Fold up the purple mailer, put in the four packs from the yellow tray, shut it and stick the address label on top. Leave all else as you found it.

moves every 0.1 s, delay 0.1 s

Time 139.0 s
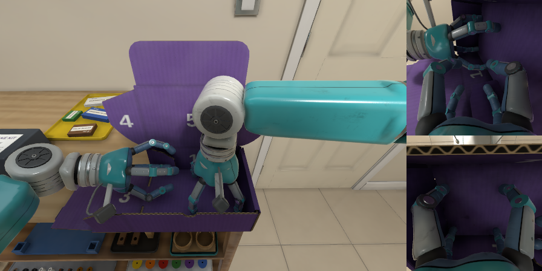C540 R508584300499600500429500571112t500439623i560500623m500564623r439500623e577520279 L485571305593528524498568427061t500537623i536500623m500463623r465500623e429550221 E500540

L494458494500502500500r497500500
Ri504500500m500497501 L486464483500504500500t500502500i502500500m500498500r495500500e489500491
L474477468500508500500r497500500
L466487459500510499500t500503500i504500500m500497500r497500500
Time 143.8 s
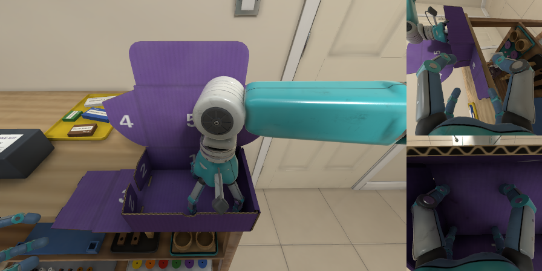C540 R508584301499600501429498571107t500440623i561500623m500560624r439500623e577520279 L438577269578531555523567430084t500549623i548500623m500452623r452500623e422540175 E500540

L503517508
Rt500500499r502500500 L506510516
Rt500500499m500499500 L508503520
Rt500499500 L507500518e504507514
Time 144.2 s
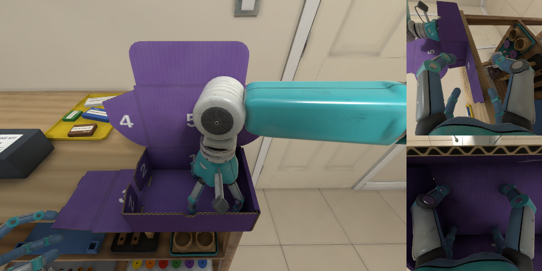C540 R508584301499600501429498571107t500440623i561500623m500560624r439500623e577520279 L440583273578531555523567430084t500549623i548500623m500452623r452500623e422542180 E500540

L504493512500503500500
L501481504501508499500
L499474499501513498500
L500473498501516497500
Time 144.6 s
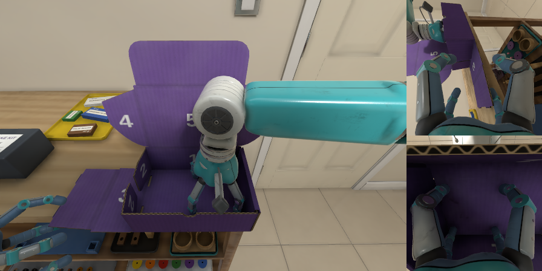C540 R508584301499600501429499571108t500439623i561500623m500560623r439500623e577520279 L442578277582529548518568429084t500549623i548500623m500452623r451500623e421544184 E500540

L501474500502517496500
L503475501502517496500
L505477504501517496500
L507478508501517496500
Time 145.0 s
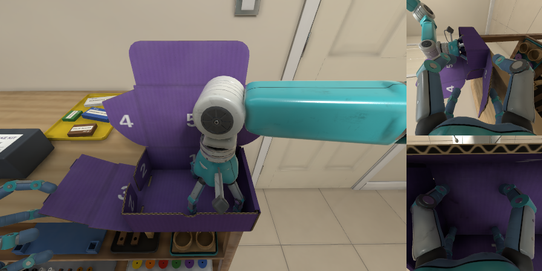C540 R508584301499600501429499571108t500439623i561500623m500560623r439500623e577520279 L443567276593524526503569427084t500549623i548500623m500452623r450500623e410544191 E500540

Ri493500502m500499500 L508480514501517497500r502500500
L510481519500517497500
Rm500500501 L513482523500514496500
Rm500500501 L516483525500510496500
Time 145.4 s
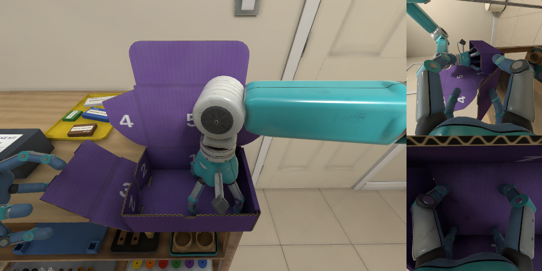C540 R508584301499600500429499571108t500439623i560500623m500560623r439500623e577520279 L447558282598519502488569429084t500549623i548500623m500452623r451500623e403545207 E500540

L520485525500506496500
Ri494500501 L523486524500501495500
Rr503500501 L527489520500499495500r501500501
L531492513500498495500
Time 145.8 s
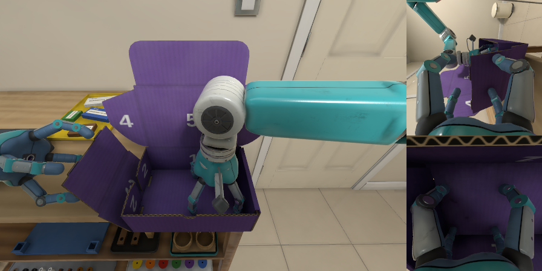C540 R508584301498600500429499571108t500439623i560500623m500560623r439500623e577520279 L456552293599512495488570430084t500549623i548500623m500452623r452500623e405545222 E500540

L528500507500497495500
Rm500501500 L520512502500496498500
L511520500500496500500r499500500
L504523500500498501500
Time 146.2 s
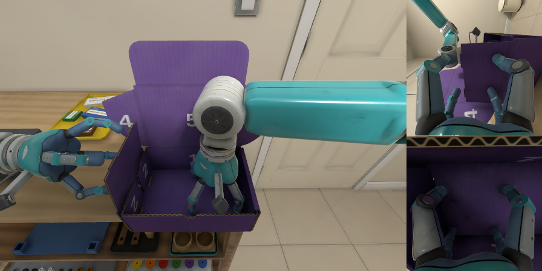C540 R508584301499600500429499571108t500439623i560500623m500560623r439500623e577520279 L466554295600507500495571429084t500549623i548500623m500452623r453500624e413547224 E500540

L502522500500500503500r498500500
L502518500500500505500
Ri495500501m500501500r504500501 L504512500500500510500r497500500
L506505500500501515500r497500500
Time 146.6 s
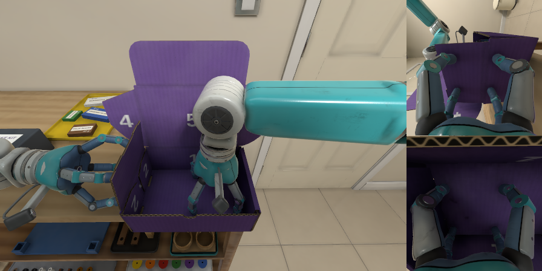C540 R508584301499600500429499571108t500439623i560500623m500560623r439500623e577520279 L467563295599513501491570429084t500549623i548500623m500451623r453500623e414548223 E500540

L507501500499501518500r497500500e495498501
L508500501499500519500
L508500501500500519500
L507501501500500519500
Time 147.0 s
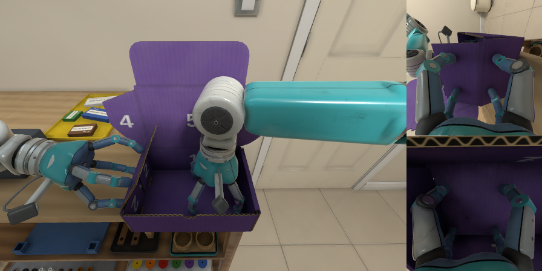C540 R508584301499600500429499571108t500439623i560500623m500560623r439500623e577520279 L470565295592539501473565429085t500549623i549500623m500451623r451500623e412547223 E500540

L507502500499500519500
L507502500499500519500
Rm500502500 L507502501500500519500r501500500
L506502501500500519500
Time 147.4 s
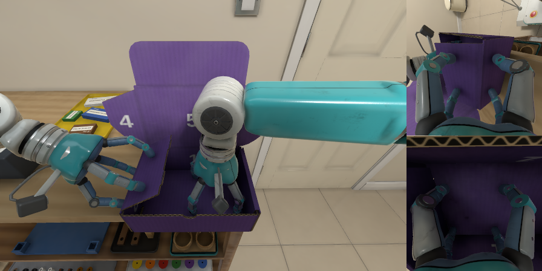C540 R508584301499600500429499571108t500439623i560500623m500560623r439500623e577520279 L472567295577563500456555429085t500549623i549500623m500451623r450500623e409546227 E500540

L506503500500500519500m500501500
Rr505500501 L506504500500500519500r501500500
L506504501499500519500e508498518
L506504501499500519500
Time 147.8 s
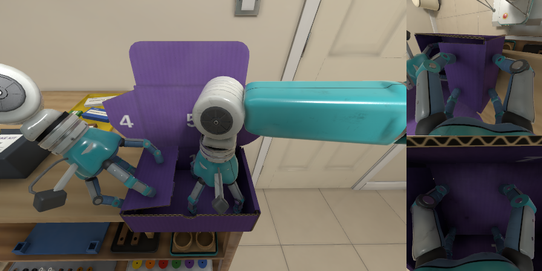C540 R508584301499600500429499571108t500439623i560500623m500560623r439500623e577520279 L474569295556583500442540429084t500549623i549500623m500451623r451500623e409544234 E500540

L505504500500500518500
L504505500500500518500
Ri496500502r505500502 L505506500499500519500
L505505501499500519500
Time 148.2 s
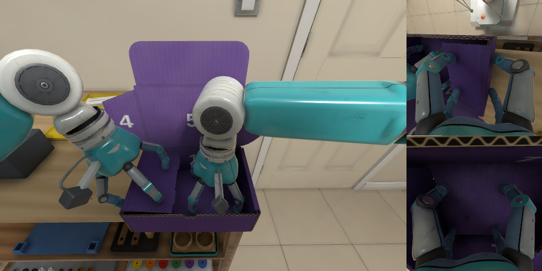C540 R508584301499600500429499571108t500439623i560500623m500560623r439500623e577520279 L475572296531595500433521429084t500549623i549500623m500452623r451500623e413543242 E500540

L504505501500500519500
L503506500500500519500m500500501e511491523
Ri496500501r505500501 L502505500500500514500e506490521
L501503500500500506500t500499500r501500500
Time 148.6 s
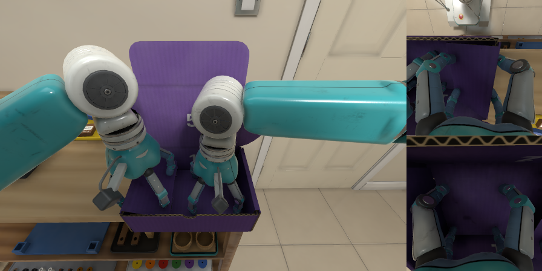C540 R508584301499600500429500571109t500439623i560500624m500562623r439500624e577519279 L476574296503600500430502429085t500549623i549500623m500451623r451500623e419540252 E500540

L500501500
L500500500499500500500
Lm500501500
Lr502500500
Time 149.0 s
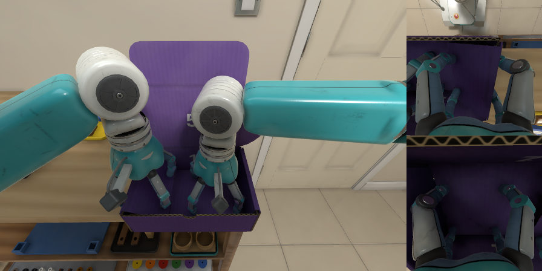C540 R508584301499600500429500571110t500439623i560500623m500562623r439500623e577519279 L476575296500600500430500428085t500549623i549500623m500451624r451500623e419538255 E500540

Rm500500501 L499502499i498500500
Rr505500500 L497506498t500486499i480500498m500519498r520500498
Rm500499500 L496509497t500474495i463500491m500537491r536500491
L496509498500499500500t500467491i454500483m500546483r545500483
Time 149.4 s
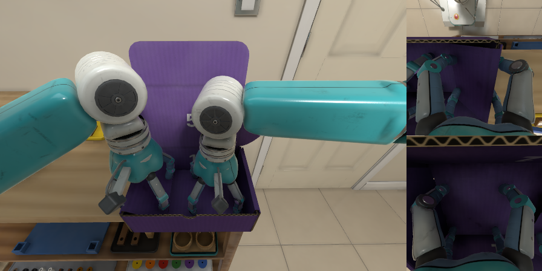C540 R508584301499600500429499571109t500439623i560500623m500562623r439500623e577520279 L475576295500600499430500428073t500543623i542500623m500457623r457500623e419538254 E500540

L499507498t500475492i468500487m500532487r537500485
Ri496500500r505500501 L503506498t500478493i484501495m499515495r530501488
L503507498t500491498i496500500m500504500r514500496
L502510497498501499500t500502500i503500501m500497501r498500500
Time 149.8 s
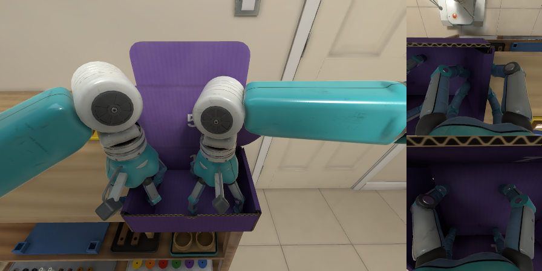C540 R508584301499600500429499570110t500439623i560500623m500562623r440500623e577520279 L473578295500600500431500428033t500529620i517500616m500483617r472500620e417539253 E500540

Ri497500501m500498501r504500501 L501512496497501500500t500501500i502500501m500498501r499500500
L499513495497500500500
Rr504500502 L498509496497500500500t500493500i496500502m500505501r512500499
L497506495495500500500t500481494i481500493m500520492r528500490
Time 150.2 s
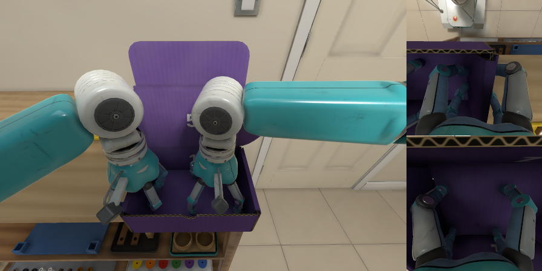C540 R508584300499600500429499570110t500439623i560500623m500562623r440500623e577520279 L473581294500600497431498428039t500532621i520500617m500479618r468500621e417539252 E500540

Ri497500502m500497501 L496505495493500500500t500472488i470500483m500531482r539500479
L495504494491500500500m500531480e498497504
Rr503500501 L496503493490500501500t500477488m500529481r534500480e497495508
L501499495491500500500t500482490i479500487m500521487r529500482e500495510
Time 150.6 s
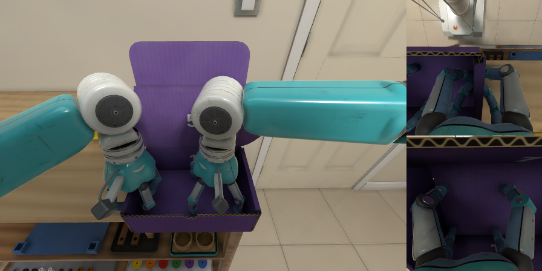C540 R508584300500600500429500570110t500439623i560500623m500562623r440500624e577520279 L472582292500599487431491428013t500518618i508500614m500492614r481500618e417539253 E500540

L500498494490501500500t500483491e500495508
Rm500497501r502500501 L498497494490501499500e499495508
Ri497500501 L497498494490501499500i479500484m500521485e499495508
L497498494490501500500e499495508
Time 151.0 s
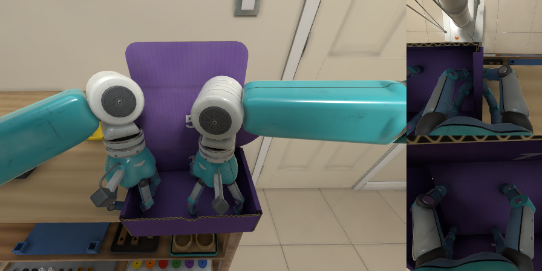C540 R508584300499600500428499569109t500439623i561500623m500561623r441500624e577519279 L471581290501597474431482430012t500517619i508500617m500492616r481500619e416536257 E500540

Rr501500501 L497497493489501500500i478500481m500521483e500494508
Rr500500501 L498496494489501500500e501494508
Ri495500501r499500500 L498496495491501500500e500494508
Ri494500501m500497500 Le498495506
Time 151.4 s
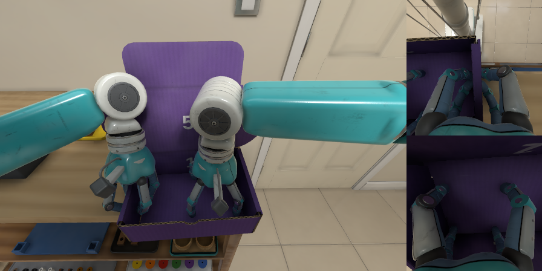C540 R508584300499600500428499569109t500439623i563500623m500561623r441500624e576519279 L471581288501592462431473433011t500516619i509500618m500492617r481500619e417534260 E500540

Ri494500501r499500500
Ri494500501m500498500r498500500
Ri494500501r497500500
Ri494500501r496500500
hold
Rm500499501r495500500
Rm500500501
L498497499498499500500t500488493i482500486m500517488r524500486e497497503
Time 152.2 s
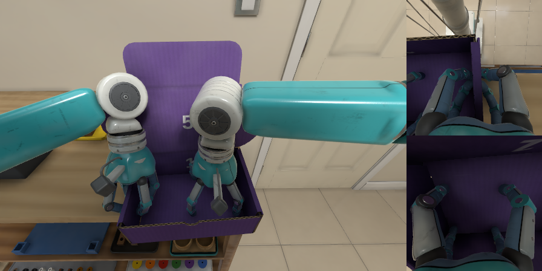C540 R508584300499600500428499570107t500439623i560500623m500559623r442500623e576519279 L471581288501592460431472433011t500516619i509500618m500492617r481500619e416533261 E500540

Rr494500499 L498498499498495501500t500491495i485500489m500514491r521500489e494494506
Rr494500499 L498499499498495502500t500493496i488500491m500511493r518500491e494494507
Rm500501500r494500499 L498502499499498504500t500494497i490500493m500509495r515500493
Ri496500501r499500500 L499504499499499505500t500495497i492500494m500508496r513500494e502495507
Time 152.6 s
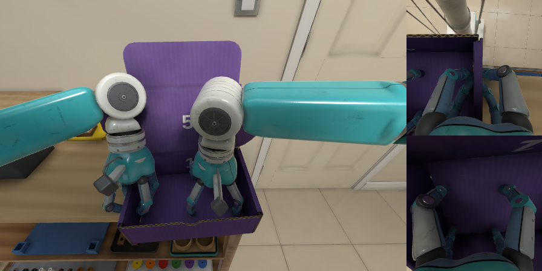C540 R508584300499600501428499570108t500439623i560500623m500560623r438500623e577520279 L471581288502591459435470430012t500517619i508500618m500491617r482500619e414531263 E500540

L498507499498499505500t500496497i493500495m500507496r511500495e502493508
Rr501500500 L498509499498500504500t500496498i494500496m500506497r510500496e502495506
Rm500501500 L498511499t500496498i495500497r509500497e500498503
Rt500501500i497500501r502500500 L497512499t500497499m500506498e498499502
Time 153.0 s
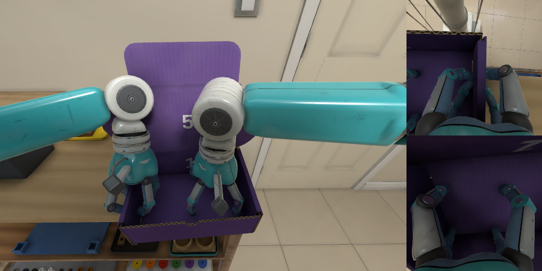C540 R508584300498600500428499570108t500439623i560500623m500560623r437500623e577520279 L471582288497591458437466430014t500518619i509500617m500491617r483500619e415529267 E500540

L497512499m500505498e498499501
Rm500502500r503500500 L497513498e499500500
L497513498i495500498r508500497
Rr503500501 L497513498
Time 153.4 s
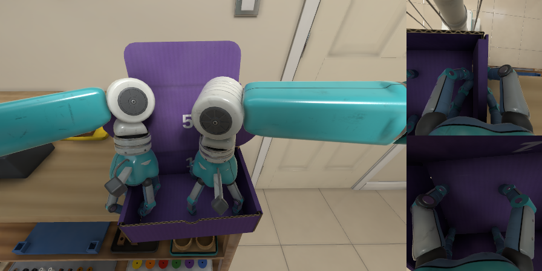C540 R508584301498600500429499570108t500439623i560500623m500560623r437500623e577520279 L471583289496592460438466429014t500518619i509500617m500491617r483500619e414527269 E500540

Rr503500501 L497513498
hold
Ri498500501r503500501 Lt500497499
Li496500497
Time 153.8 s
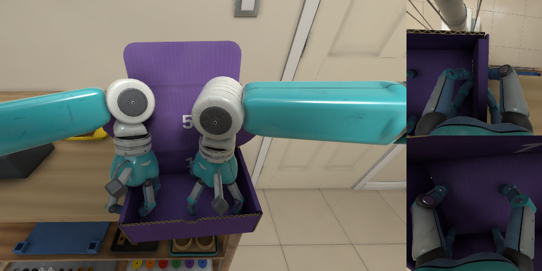C540 R508584301499600500428499570108t500440623i560500623m500560623r438500623e577520279 L471583289496592461438467429014t500518619i509500618m500491617r483500619e414527269 E500540

Rr504500501
hold
Li496500498
Rr504500501
L497508498t500490495i487500492m500514492r517500491
L497501498t500483489i478500483m500522483r526500482
L497498498t500482489i478500482m500523482r527500481e498496503
Li477500481e498495504
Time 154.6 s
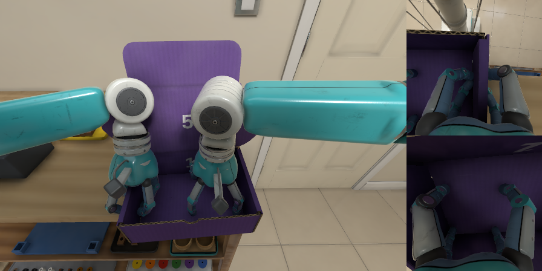C540 R508584300499600500428499570108t500440623i561500623m500561623r439500623e577520279 L471583288496592460438467429013t500517619i509500618m500490618r484500619e414527268 E500540

Rm500501501 Lt500487493i482500486m500519486r522500486
Rr504500501 Lt500490494i485500489m500516489r518500489
Lt500492495i488500491m500513491r516500491
Lt500498499i498500498m500503498r507500497
L498495499t500507503i513500504m500487504r493500503
